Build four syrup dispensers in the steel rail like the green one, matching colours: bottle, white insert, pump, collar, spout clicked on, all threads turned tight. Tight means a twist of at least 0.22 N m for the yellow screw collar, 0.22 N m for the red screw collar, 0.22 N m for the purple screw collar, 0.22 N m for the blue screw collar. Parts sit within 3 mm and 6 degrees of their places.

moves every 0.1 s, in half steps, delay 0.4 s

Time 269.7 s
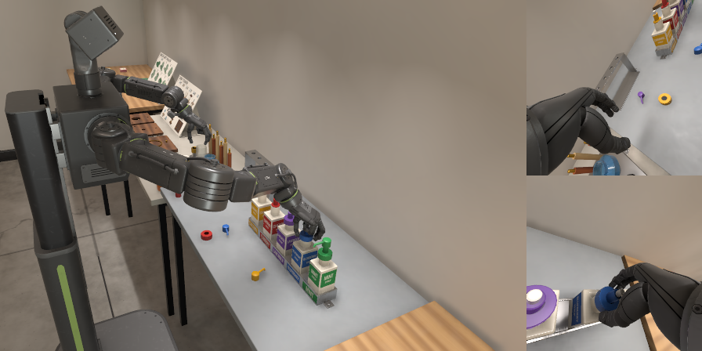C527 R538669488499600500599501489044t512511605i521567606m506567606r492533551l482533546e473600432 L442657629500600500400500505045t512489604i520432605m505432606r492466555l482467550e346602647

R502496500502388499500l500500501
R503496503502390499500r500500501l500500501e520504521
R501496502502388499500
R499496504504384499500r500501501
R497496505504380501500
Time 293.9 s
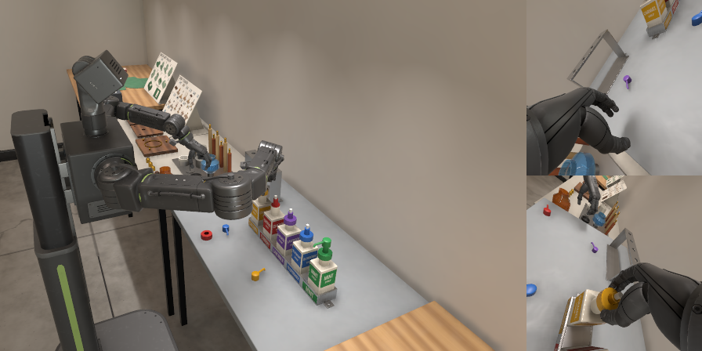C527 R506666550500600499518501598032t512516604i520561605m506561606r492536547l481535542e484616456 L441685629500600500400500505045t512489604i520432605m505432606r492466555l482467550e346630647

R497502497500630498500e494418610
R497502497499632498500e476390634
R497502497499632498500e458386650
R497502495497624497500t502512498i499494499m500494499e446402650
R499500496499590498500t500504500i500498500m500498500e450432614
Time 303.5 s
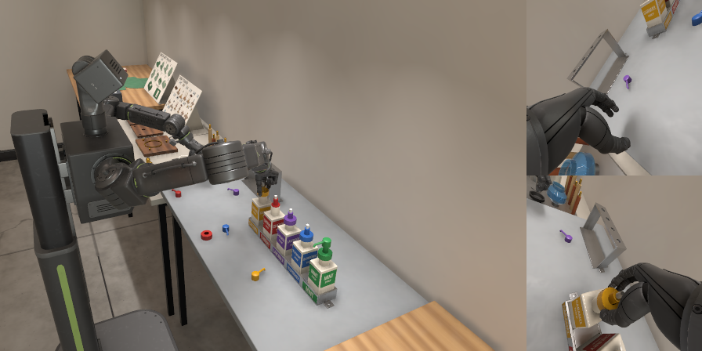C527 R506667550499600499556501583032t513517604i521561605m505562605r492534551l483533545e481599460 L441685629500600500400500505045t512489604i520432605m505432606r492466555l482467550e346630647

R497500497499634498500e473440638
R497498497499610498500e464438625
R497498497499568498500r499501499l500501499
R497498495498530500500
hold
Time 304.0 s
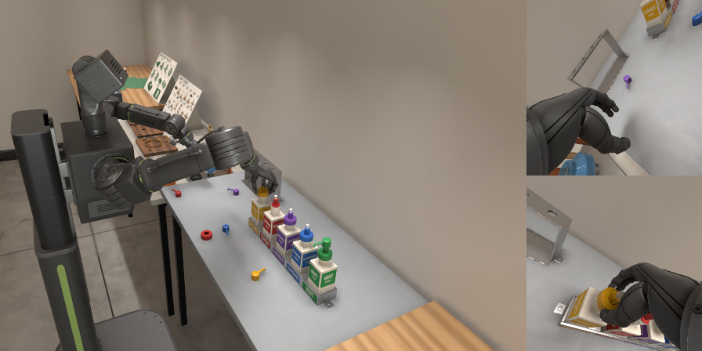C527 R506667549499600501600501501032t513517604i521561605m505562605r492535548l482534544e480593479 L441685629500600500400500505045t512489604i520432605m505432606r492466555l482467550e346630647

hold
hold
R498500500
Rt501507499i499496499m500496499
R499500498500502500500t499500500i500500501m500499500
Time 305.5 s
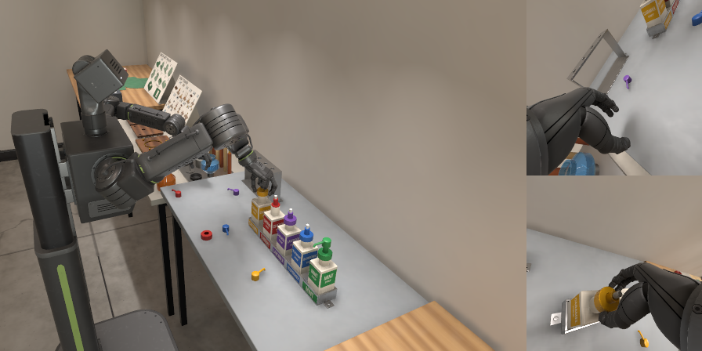C527 R506667550499600500599501485043t513511604i521566605m506567605r491536547l482535543e477588485 L441685629500600500400500505045t512489604i520432605m505432606r492466555l482467550e346630647

R502498499502370499500r500499503l500500503
R500496502502374499500r500500502l500500503
R500498502502376500500l500500501e509550469
R501496502504378501500r500500502l500500501
R501498502504376501500l500500501
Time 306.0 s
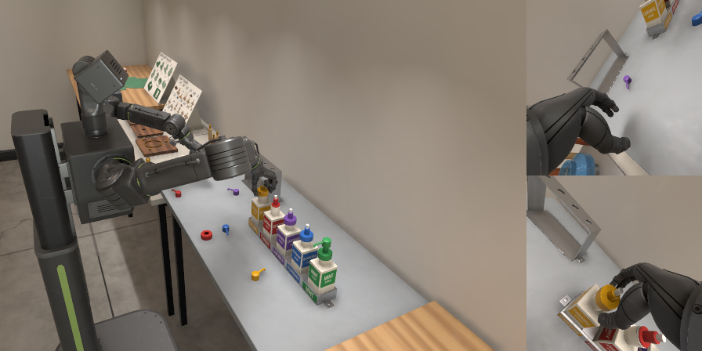C527 R506668550499600498570502572045t513510604i520568605m506568605r491535552l482533547e481600462 L442685629500600500400500505045t512489604i520432605m505432606r492466555l482467550e346630647

R500498502503372503500e526574539
R498498501503368503500r500500501
R496498501503366503500
R494498501504378501500t500505500i500496500m500496500r500499501l501499501e516526598
R494498501502416500500t500506500i500495500m500495500
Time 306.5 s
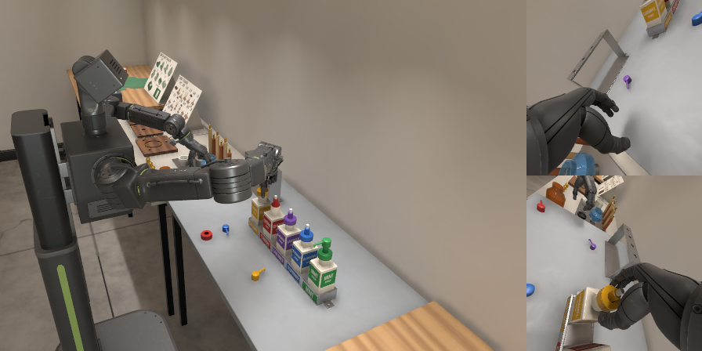C527 R507668550501600498486502599045t513510604i520568605m506568605r491535554l481534549e485614460 L441685629500600500400500505045t512489604i520432605m505432606r492466555l482467550e346630647

R496498499i500495500m500495500
Rt500504500i500495500m500495500
R499498496500500500500t500499500i500495500m500495500
R499498498500504500500i500495500m500499500
R500500498500518500500t500504500i500499500m500498499
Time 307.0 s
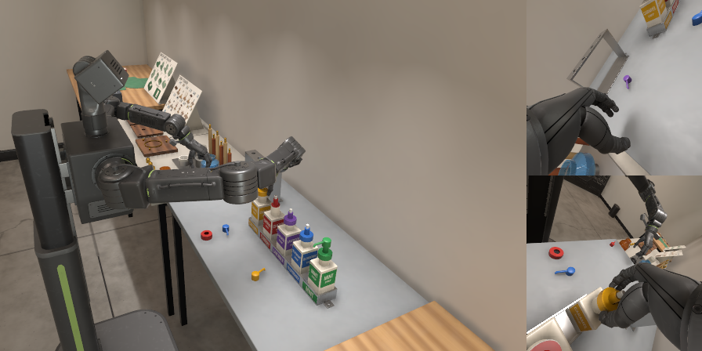C527 R506667551500600500422500562036t513515604i520563605m506564605r491534555l482533550e488619475 L441685629500600500400500505045t512489604i520432605m505432606r492466555l482467550e346630647

R500500498499556498500t501512498i499498499m500497498r500500498l500500498e495486453
R501500496499596498500t501518497i499496499m499494498
R501500494500622498500t502515497i499494498m499493498r500500497l501500498e482460411
R501498494502630500500i499492499m499491498l501501498
R501498496504628501500r500500498e473426450
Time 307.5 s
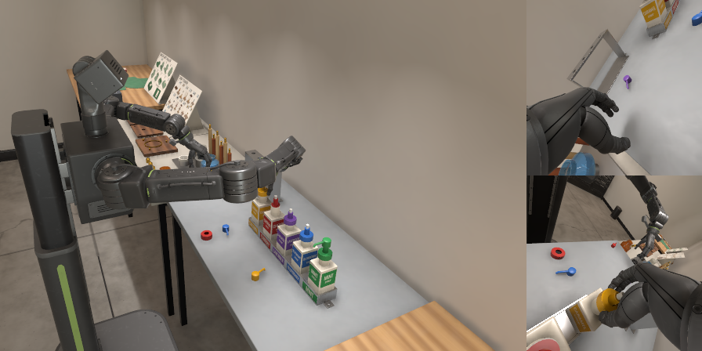C527 R506667551500600500429500570034t512515604i520561605m506562605r492534555l482533550e488619473 L441685629500600500400500505045t512489604i520432605m505432606r492466555l482467550e346630647

R499500498504624501500i499492499m500491498r500500498l500500498
R499500496502618499500t501514497r500500498l500500498e473414502
R497500495500612500500e487452511
R499500496500616500500r500500498l500500498e502490519
R501500496502624499500
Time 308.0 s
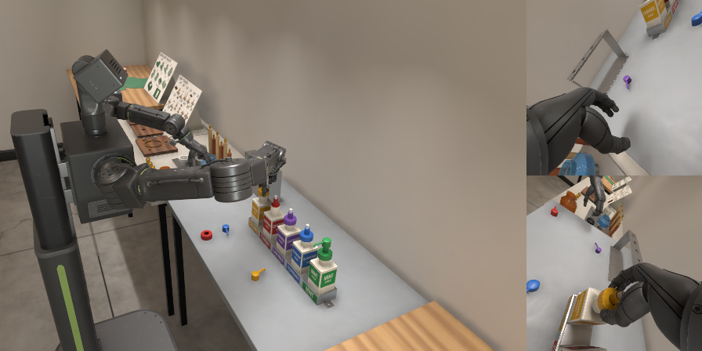C527 R507668550500600499512501599032t513517604i520561605m505561605r492534552l483533547e483606459 L441685629500600500400500505045t512489604i520432605m505432606r492466555l482467550e346630647

R501500496503630497500
R499500496500632498500r500501498l500501499e504474594
R497500497500634500500e493458617
R497502497498634500500m500492498e473436640
R495500497499608498500t501507499i500497499m500496499r500500501e462436625
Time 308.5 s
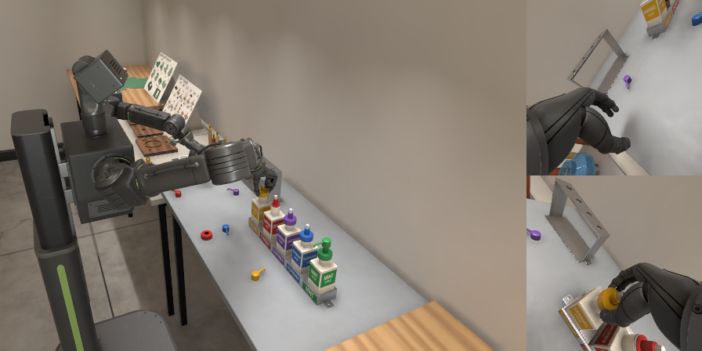C527 R507668549499600500584501554032t512517604i520560605m505561605r492534549l482533544e482600464 L441685629500600500400500505045t512489604i520432605m505432606r492466555l482467550e346630647

R497498497499568498500t500499500i500501500m499500500r500499501l500499500e467452587
Rm500501500
R499500496500506500500t500498500i500502500m500502500
Rt500498500i500502500m500502500
R499500498500494500500t500497500i500504500m500503500
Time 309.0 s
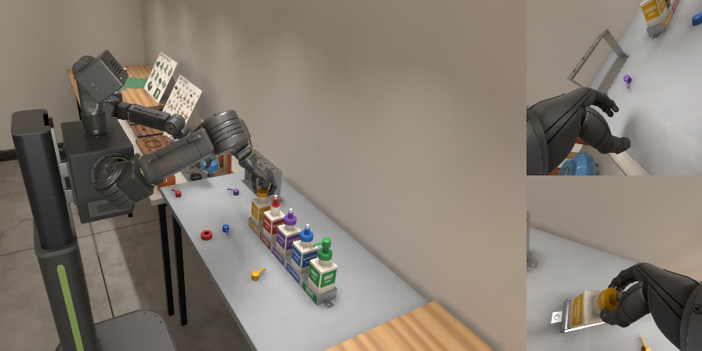C527 R506668550500600500596500473033t512516604i520561605m505562605r492534548l482534544e477589488 L441685629500600500400500505045t512489604i520432605m505432606r492466555l482467550e346630647

R500498498500468500500t500496500i499506500m500505500r500500502l500500502
R500498500500426500500t500497500m500504500r500501504l501500503
R500500498500390502500t500499500i500503500l500501504e530546390
R500500498500374500500r500500503l501500504e533568370
R501500496500370500500r500499502e529584369
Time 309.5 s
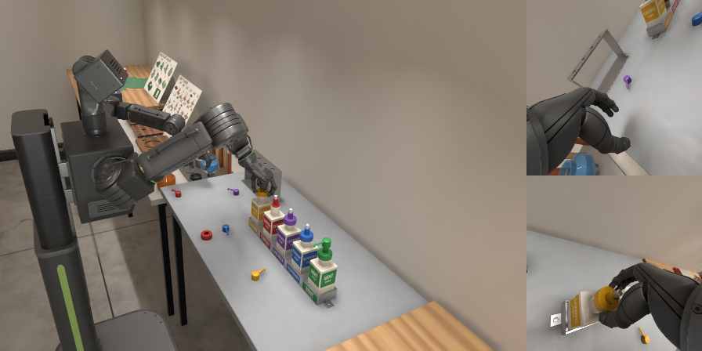C527 R506668550500600500597500475041t512512604i520566605m505566606r492533549l482533544e477588488 L441685629500600500400500505045t512489604i520432605m505432606r492466555l482467550e346630647

R500498498502368499500r500500502l501499502
R500498500502370500500r500500502l500500501
R500498500502372500500l500500501
R502496500504376501500
R502496500504376499500
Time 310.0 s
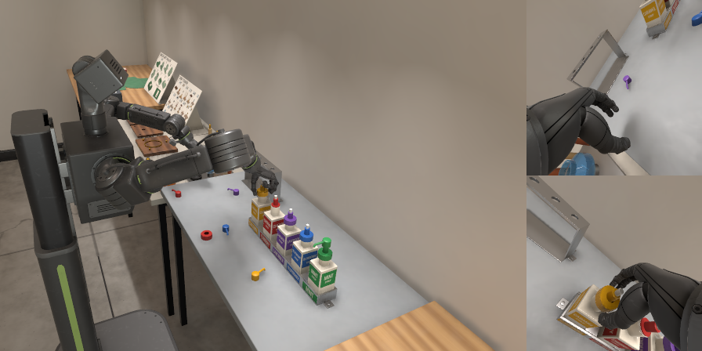C527 R506668550499600498581502558045t512511604i520569605m505568606r492533554l482533549e482599465 L441685629500600500400500505045t512489604i520432605m505432606r492466555l482467550e346630647

R501496502504374501500e521572515
R498498501504372501500
R495498503503368503500
R496498501503366503500e521544593
R496498501502382500500t500505500i500496500m500495500
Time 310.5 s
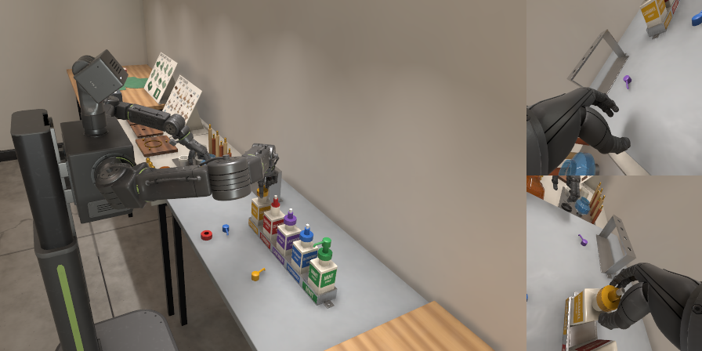C527 R507668550501600498502502600045t512511604i520569605m505568606r492534555l482533550e484612458 L441685629500600500400500505045t512489604i520432605m505432606r492466555l482467550e346630647

R496498501502420500500i500495500e507502576
Ri500495500m500495500
Rt500504500i500495500m500494500
R499498496498502500500t500499500i500495500m500494500
R499500496500506500500i500495500m500497500
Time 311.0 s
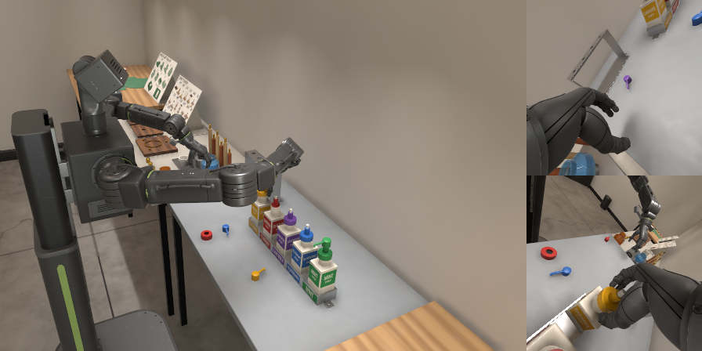C527 R506668551500600500424500565039t512514604i520566605m505565606r492534555l482533550e488620474 L441685629500600500400500505045t512489604i520432605m505432606r492466555l482467550e346630647

R500500498500522498500t501502500i500499500m500498499
R500500498500560498500t501510499i499498500m500497499r500500499l500500499
R503500497499598498500t502516498i499496499m500495498r500500497l500500498
R501500494500624500500t502517497i499494499m500492498l501500498e482460413
R501500494502630500500i499492498m500490497l501500498
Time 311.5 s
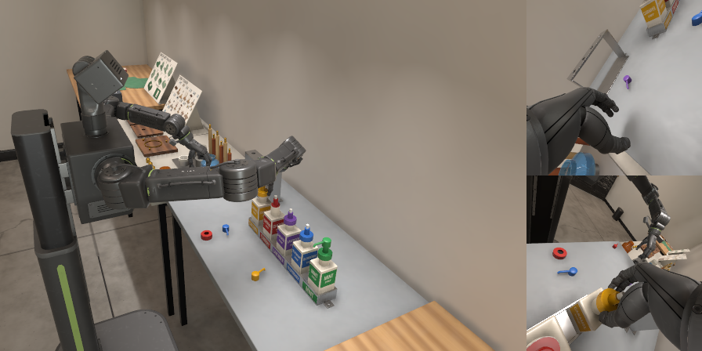C527 R506668551500600500424500564035t512513604i520560606m505561606r492534555l482533550e488619475 L441685629500600500400500505045t512489604i520432605m505432606r492466555l482467550e346630647

R499500496504628501500t501515497r500500498l501500498
R499500496504622499500r500500498
R497500495502618500500r500500498l500500498e475420500
R497500495502612500500e489456512
R499500496502616500500r500500498l500500498e503494521
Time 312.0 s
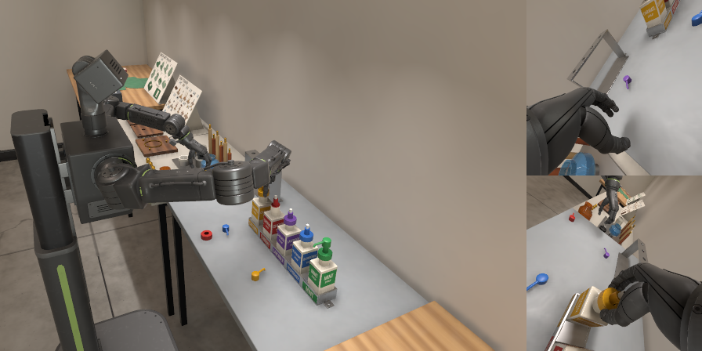C527 R507668550500600499495501600032t513516604i520560605m505561605r492533552l483533547e484610460 L441685629500600500400500505045t512489604i520432605m505432606r492466555l482467550e346630647

R501500496502624499500
R501500496500632498500
R499500498500634498500r499501499l500501499e503470599
R496500499499634498500e487444624
R495500497499632498500e465422646
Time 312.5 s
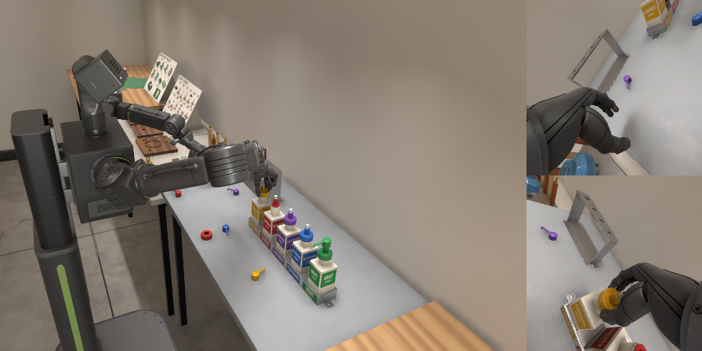C527 R507668550499600499573501568032t512516604i520560605m506561605r492533549l482533545e482602461 L441685629500600500400500505045t512489604i520432605m505432606r492466555l482467550e346630647

R497500495499602498500e461434622
R497498495499560498500r500501499l500501499
Rt502515497
R499500494500506500500t502511498i500495499m499493498
Rr500501499
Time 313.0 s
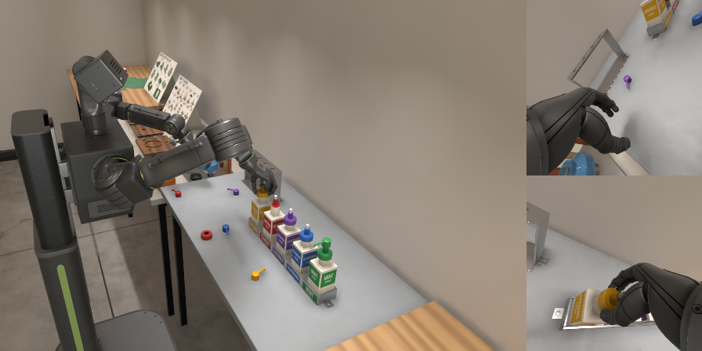C527 R506668550500600500598500481032t512516604i520560605m506561605r491534548l482534544e478590485 L441685629500600500400500505045t512489604i520432605m505432606r492466555l482467550e346630647

R499500498t501512498
Rt501512498i499495499
R499500498500502500500t500505499i499498499m500497499
R500500498500504500500t500499500i500501500m501500500r500499500e495492513
Rt500499500i500501500m500501500e493490513
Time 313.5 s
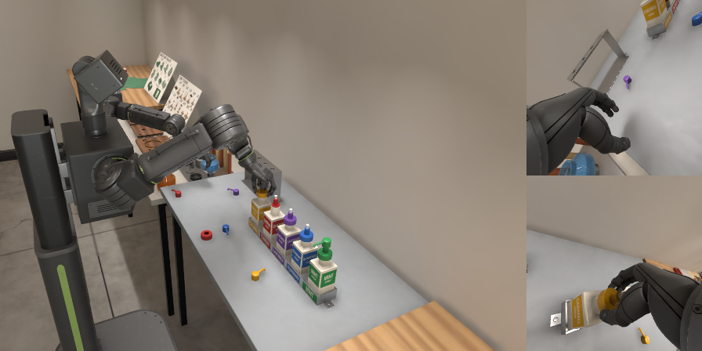C527 R506668549500600500596500471032t513516604i521560605m505561605r492535547l482535543e477589489 L441685629500600500400500505045t512489604i520432605m505432606r492466555l482467550e346630647

R500500498500500500500t500499500i500502500m500502500
R499500498500496500500t500498500i500502500m500503500
R499498496500492500500t500496500i500504500m500504500
R499498496500464500500t500495500i500506500m500505500r500500503l500499503
R500500498500424500500t500497500r500499503e517514430
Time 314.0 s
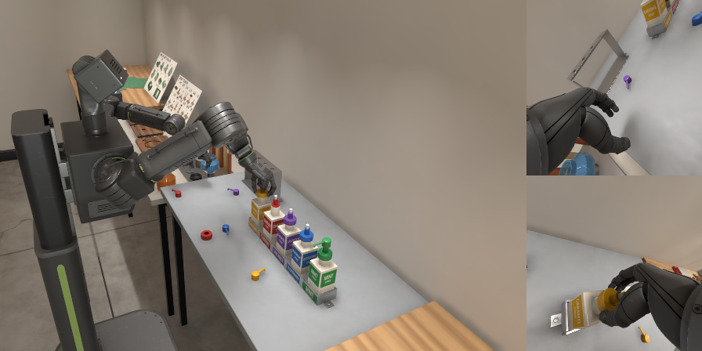C527 R506668550500600500595500470036t512514604i520562605m505562606r492535547l482535543e476587490 L441685629500600500400500505045t512489604i520432605m505432606r492466555l482467550e346630647

R500500500502388500500t500499500r500499506l500498505e534552383
R500500498502372500500t500501500l500500503e540586357
R501498496502368500500
R503498497502368499500r500500502l501500501
R502496500502372499500r500500502l500500501
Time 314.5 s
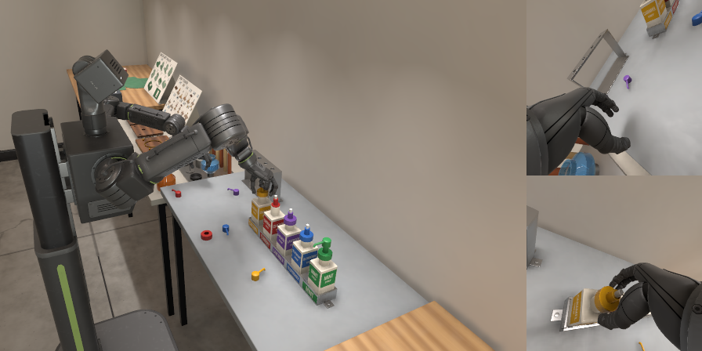C527 R506668550499600499600501506046t512509604i520568605m505568606r492534550l482534546e478590480 L441685629500600500400500505045t512489604i520432605m505432606r492466555l482467550e346630647

R500496502502378499500l501499502
R501496502502380499500l500500501e508548473
R502498500504380501500
R501498502504376501500l500500501
R498498501503372503500e525572541
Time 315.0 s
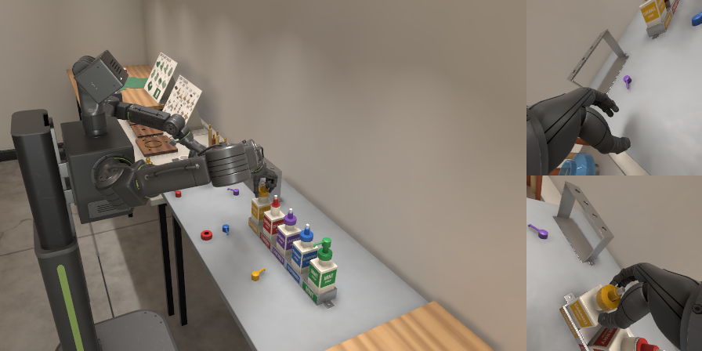C527 R506668550500600498553502585045t512510604i520568605m505568606r492533555l482533549e482603459 L441685629500600500400500505045t512489604i520432605m505432606r492466555l482467550e346630647

R496498501503368503500
R494498501502366500500
R494498501502382500500t500505500i499495500m500495500e516524598
R496498501502420500500
R498498500500460500500t500505500i500495500m500495500
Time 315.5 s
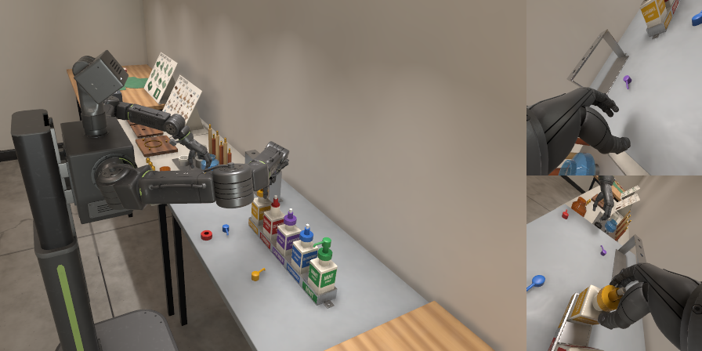C527 R507668550500600499465501594045t512510604i520568605m505568606r492533555l482533550e486616463 L442685629500600500400500505045t512489604i520432605m505432606r492466555l482467550e346630647

R499500498500488500500t500504500i500495500m500494500
R499500498500502500500t500501500i500495500m500494500
R499500498500506500500t500499500i500495500m500499500
R499500498500522500500t500505499i500499500m500498499l500500499
R501500496499560498500t501513498i499498499m500496498r500501498l500500498e494482449
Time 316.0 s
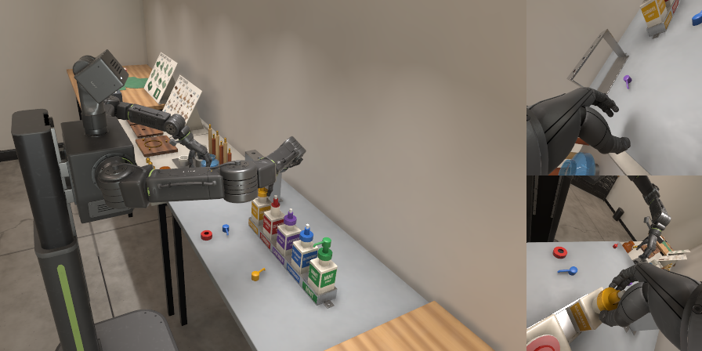C527 R506668551500600500421500561036t512515605i520563605m505563606r492533555l482533550e488620476 L441685629500600500400500505045t512489604i520432605m505432606r492466555l482467550e346630647

R503500497499598498500t502516497i499497499m500494498r500500497l501500498
R501498494500624498500t502515497i499494499m500493498l501500498
R501498494502630500500i499493499m500492498r500500498l501501498e476446427
R499498496504628501500r500500498
R500498498504622501500r500500498l500500498
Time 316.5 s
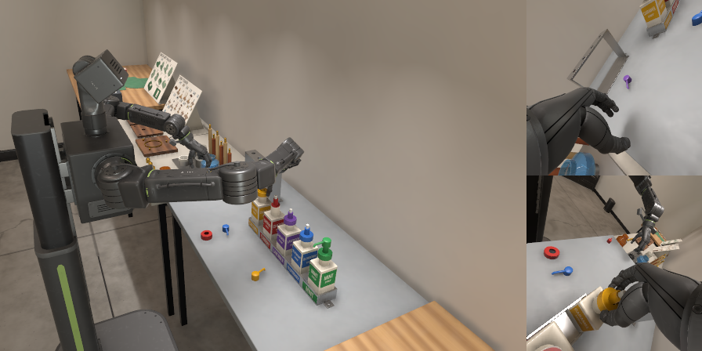C527 R506668551501600499442501581033t512517604i520562605m505562605r492534554l482533549e487617469 L441685629500600500400500505045t512489604i520432605m505432606r492466555l482467550e346630647

R499500498502616499500r500500498l500500498e475416502
R497500495502612500500e489454514
R497500495500618500500r500500498l500500498e503490523
R501500496502626499500
R501500496500632498500
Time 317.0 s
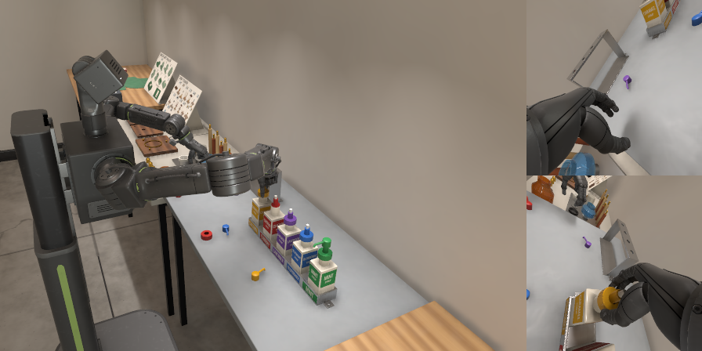C527 R507668550500600499530501595033t512517604i520562605m506562605r492534551l482534546e482603459 L441685629500600500400500505045t512489604i520432605m505432606r492466555l482467550e346630647

R499500498500634498500r500501499l500501499e504474597
R499500498500634498500e492456621
R497500497499632498500t502512498i499494499e471432641
R497498497499604498500t501506499i500497499m500497499e463436621
R497498495498564500500t500499500i500501500m500501500r500499500l500499500e468454583
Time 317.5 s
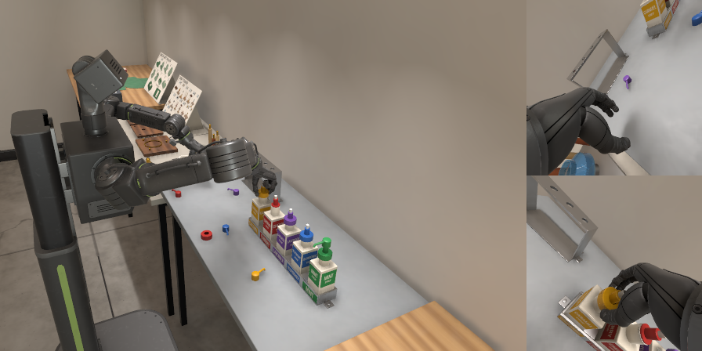C527 R506668549499600500594501535033t512517604i520562605m506562605r492534549l482534544e482599469 L441685629500600500400500505045t512489604i520432605m505432606r492466555l482467550e346630647

hold
R499498494500506500500t500499500i500502500m500502500
R499500496500496500500t500498500i500502500m500502500
R499500498500492500500t500496500i500504500m500504500
R500500500500464500500t500495500i500504500m500504500r500500502l501499503
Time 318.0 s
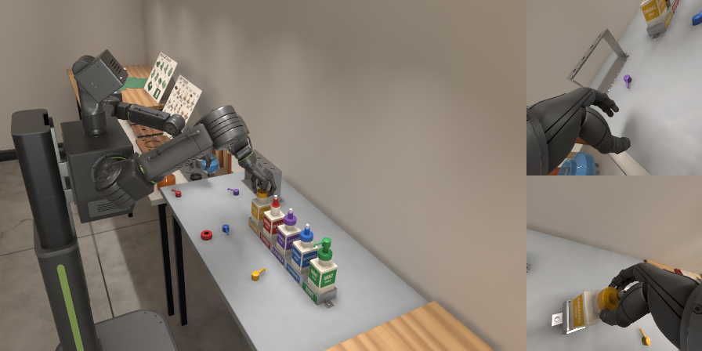C527 R506668550500600500595500470036t512515604i520563605m506563605r492534548l482534544e477588489 L441685629500600500400500505045t512489604i520432605m505432606r492466555l482467550e346630647

R500498500500424500500t500496500r500501504e514514431
R500498500500388500500t500499500r500500504e531550386
R500498498500372500500l500501503e531568368
R501500496502368500500r500500502l500500503e525582370
R502500499502366500500
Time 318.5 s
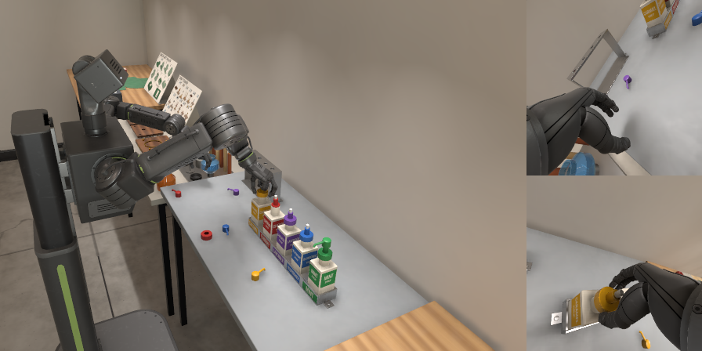C527 R506669550500600500599500487045t512510604i520567605m506568606r492533550l482533546e478589485 L441685629500600500400500505045t512489604i520432605m505432606r492466555l482467550e346630647

R500498500502370499500r500500502
R502496500504376499500l500500501
R500496500504380499500r499500502e509550471
R502496500504380501500
R501498502502376500500
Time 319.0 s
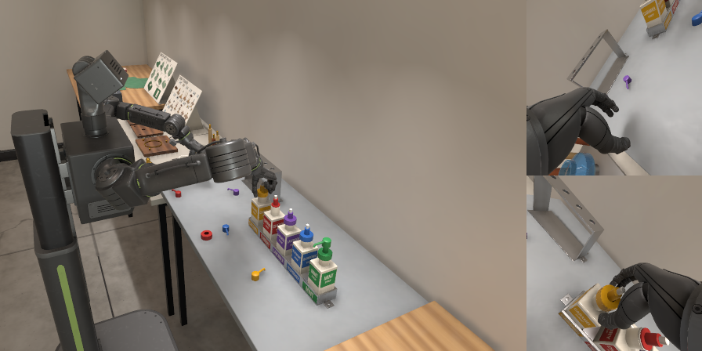C527 R506669550499600498567502574045t512510604i520568605m506568606r492534554l482533549e482602461 L441685629500600500400500505045t512489604i520432605m505432606r492466555l482467550e346630647

R500500502501370502500e526572547
R496498501504368501500
R494498501504366501500e522542596
R494498501504382501500t500505500i500495500m500495500e514524596
R496498501502420500500
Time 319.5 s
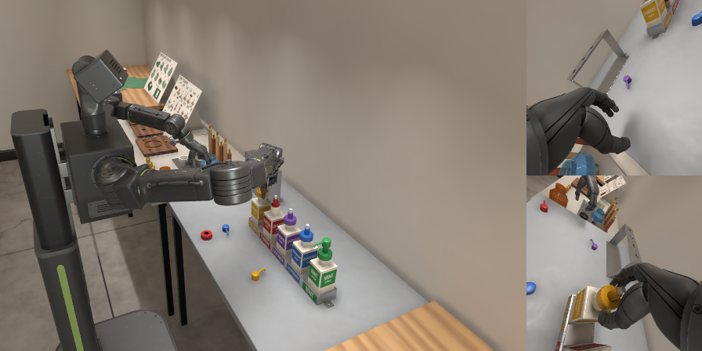C527 R507669550500600498483502599045t512510604i520568605m506568606r491534555l482533550e485615460 L441685629500600500400500505045t512489604i520432605m505432606r492466555l482467550e346630647

R498498500500460500500t500505500i500495500m500495500
R499498498498488500500t500504500i500495500m500494500
R499500496498502500500t500504500i500495500m500494500
R499500498500506500500t501500500i499500500m500499500
R499500498500522500500t501507499i499498500m499498499r500500499l500500499
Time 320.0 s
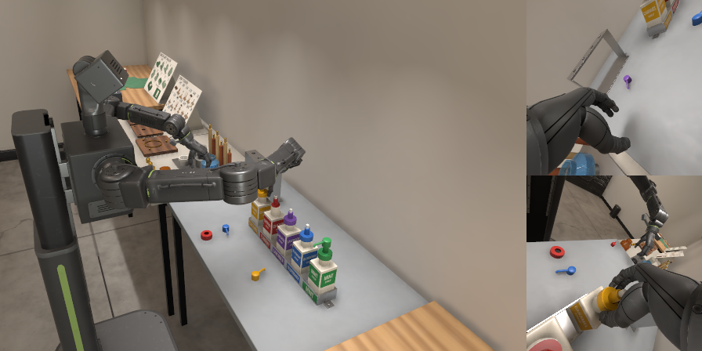C527 R506668551500600500421500562036t512515604i520564605m506564605r491534555l482533550e488620476 L441685629500600500400500505045t512489604i520432605m505432606r492466555l482467550e346630647

R500500498500560498500t501513498i499496499m499496498r500500497l501500498e494486447
R501500496499598498500t501516497i499493499m499493498
R501500494500624498500l501500498e481458409
R501500494502630500500t502515497i499491499m500492498r500500498l501500498
R501498496504628501500i499491498r500500498e473424450
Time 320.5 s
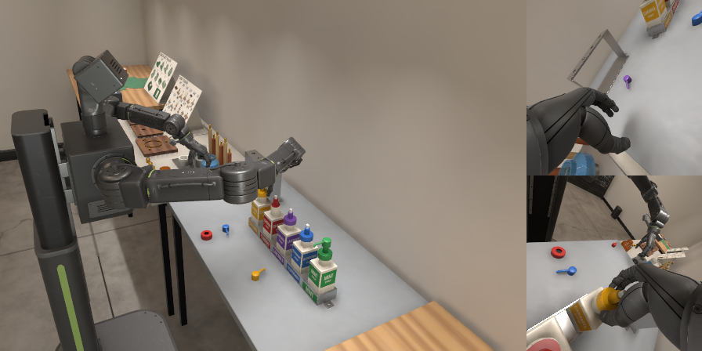C527 R506669551500600500429500571033t512516604i520562605m505561605r491534554l482533549e488620473 L441685629500600500400500505045t512489604i520432605m505432606r492466555l482467550e346630647

R499500496504624501500r500500498l500500498
R499500496502618499500r500500498l500500498e475416502
R497500495502614500500e489460510
R499500496502616500500t501515497r500501498l500501498e504496519
R501500496500624498500
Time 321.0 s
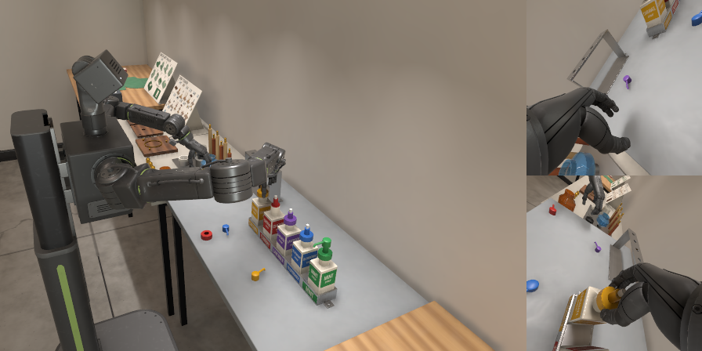C527 R507669550500600499513501599032t512517604i520562605m505561605r492533551l483533546e483607459 L441685629500600500400500505045t512489604i520432605m505432606r492466555l482467550e346630647

R501500496500632498500
R499500498500634498500e505474600
R497500497500636498500r500501499l500501499e489450623
R497500497498634500500e466426644
R497498495499604498500e461434622
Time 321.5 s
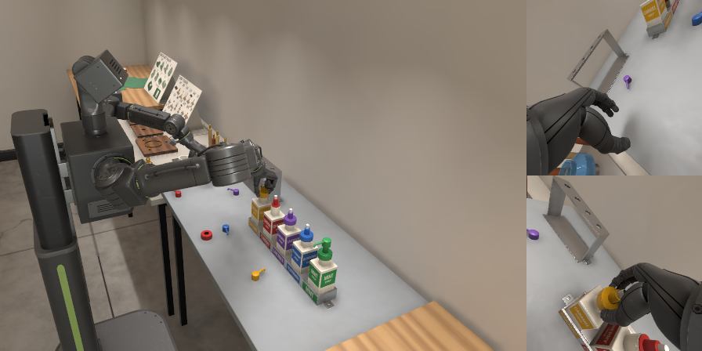C527 R507669550499600500585501553032t512517604i520561605m505561605r492534549l482534544e482601465 L441685629500600500400500505045t512489604i520432605m505432606r492466555l482467550e346630647

R497498495499562498500
Rt503515497r500501499
hold
hold
hold
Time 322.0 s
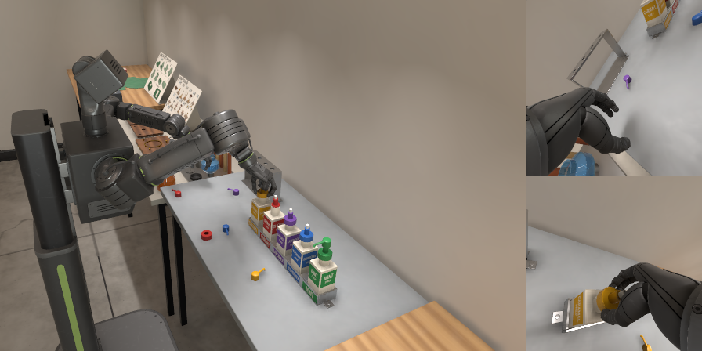C527 R506669550500600500596500473032t511517604i520561605m505561605r492535548l482535543e477589488 L441685629500600500400500505045t512489604i520432605m505432606r492466555l482467550e346630647

R498500500498502500500t503514497i499493499e496496509
Rt501506499i500497499m500497499e493492513
Rt499500500i500501500m500501500
R501500496500498500500t499499500
R501500496500496500500t500498500i500502500m500502500
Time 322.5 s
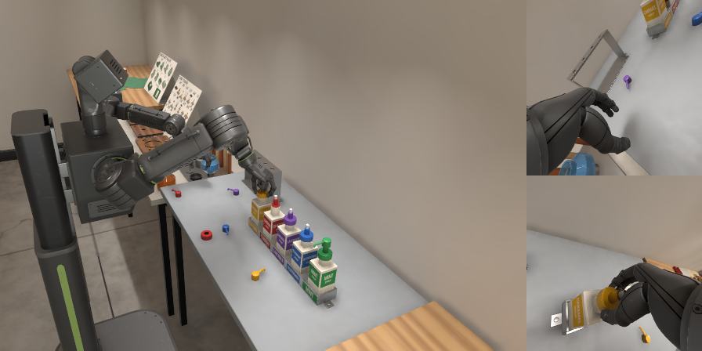C527 R506669549500600500595500470032t512517604i520561605m505561605r492536547l482535543e477589489 L441685629500600500400500505045t512489604i520432605m505432606r492466555l482467550e346630647

R501500496500488500500t500498500i500502500m500502500
R500498498502452500500t500496500i500504500m500504500
R500498498502412500500t500495500i500504500m500505500r500500503l500500502e520522414
R498500500502380500500t501496500r500499503l500499503e536562373
R499500498500370500500t501498500r500498506l501498505e537588361
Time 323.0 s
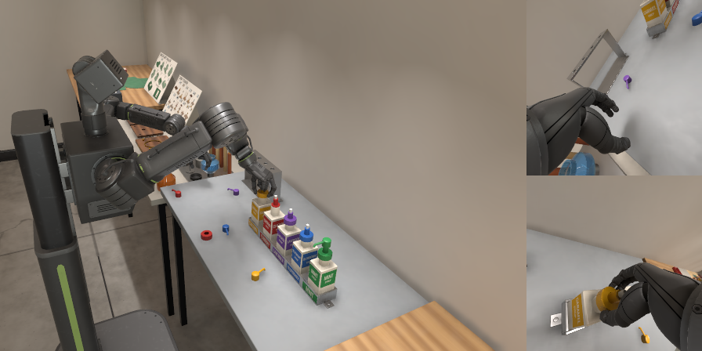C527 R506669549500600499596500472037t512514604i520564605m505563606r492536547l482535543e476588490 L441685629500600500400500505045t512489604i520432605m505432606r492466555l482467550e346630647

R503498497502366500500t501500500r500499503
R502498499502368499500r500500503l500500503
R502496500502372499500t500501500r500500502l500500501
R500496502502378499500l500500502e503534462
R501496502504380501500r500500502
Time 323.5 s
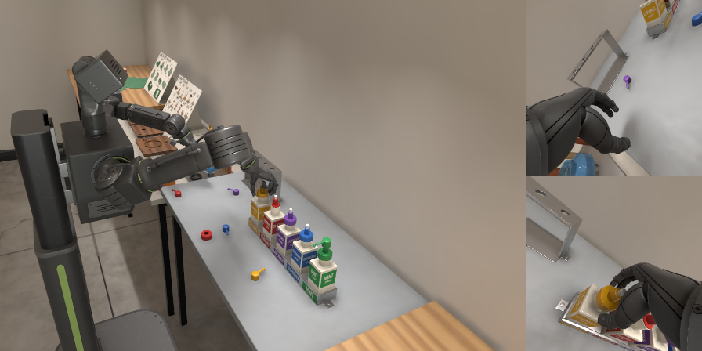C527 R506669550499600499588502548046t512510604i520568605m505568606r492534552l482533547e482599467 L441685628500600500400500505045t512489604i520432605m505432606r492466555l482467550e346630647

R501496502504380501500
R500498502504376501500r500500501
R498498501504372501500e524568547
R496498501504368501500
R496498501501366502500e519536601
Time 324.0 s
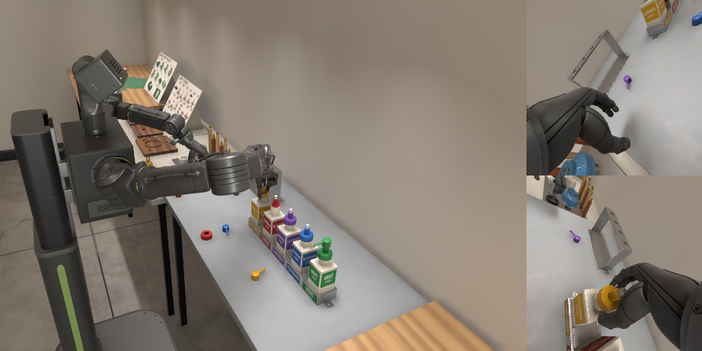C527 R507669550500600498515502599045t513510604i520568605m505568606r492534555l482533550e483609458 L441685629500600500400500505045t512489604i520432605m505432606r492466555l482467550e346630647

R496498501501390502500
R496498501502432500500e506508563
hold
hold
hold
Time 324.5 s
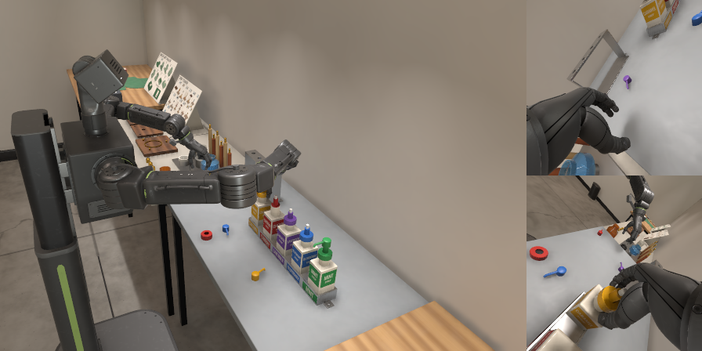C527 R506669550500600500429500571045t512510604i520568605m505568606r492534555l482533550e488620473 L441685629500600500400500505045t512489604i520432605m505432606r492466555l482467550e346630647

hold
Rt500505500i500495500m500494500
hold
R498498500t500505500
Rt500504500i500495500m500494500
Rt500504500m500494500
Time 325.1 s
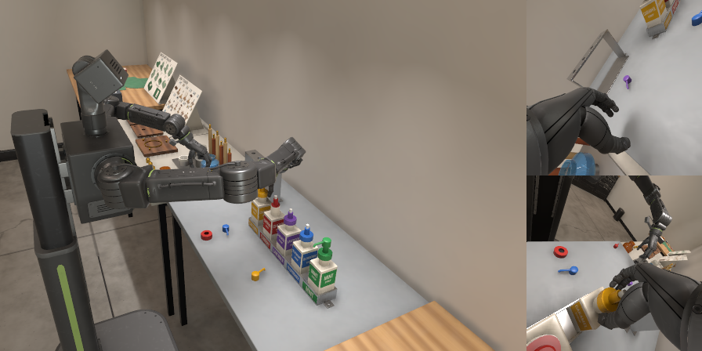C527 R506669551500600500421500562045t512510604i520568605m505568606r492534555l482533550e488620476 L441685629500600500400500505045t512489604i520432605m505432606r492466555l482467550e346630647

R499498498500508500500t500501500i499500500m500499499
R500500498498542500500t501512498i499496499m500495498r500500499l500500499
R501500496498578500500t502523494i498491498m500490496r500500497l500500498e492478438
R501500494500604500500t503530490i499486497m499486495l501500498
R499498494502614500500l501500498
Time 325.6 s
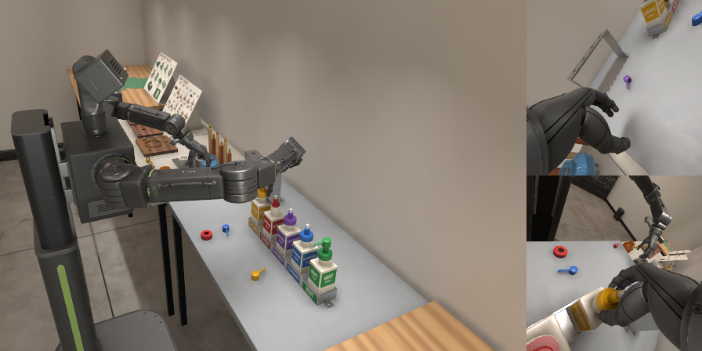C527 R506669551500600500421500562034t513515605i521562605m505561606r492534555l482533550e488620476 L441685629500600500400500505045t512489604i520432605m505432606r492466555l482467550e346630647

R501498496502616499500t505529490i498484496m499484494r500500498l501501498e478446437
R501498496502616499500r500500498
R501498496502614499500r500500498l500500498e476422482
R497500495502612500500r500500498l500500498e482444496
R497500495502614500500e494476507
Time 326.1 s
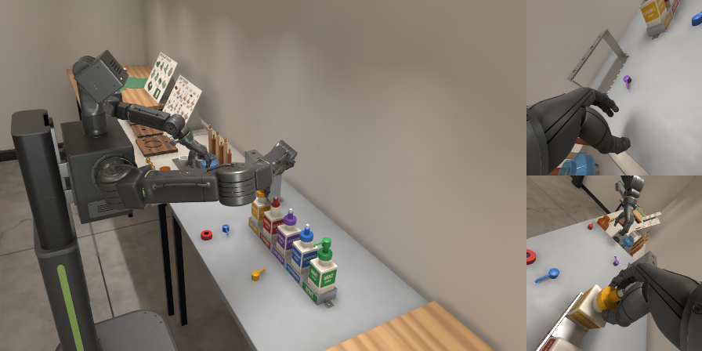C527 R507669550500600499471501596030t510518604i521562605m505561605r492534552l483533548e485614461 L441685629500600500400500505045t512489604i520432605m505432606r492466555l482467550e346630647

R501498496502612500500t511529490r500500498l500500498
R505498497502584499500
R505498497502548499500t518528491m499482494r499501498l500501499
R501498496500520498500t520528490m499484494l500501499
Rt518528490i497485496m500488496
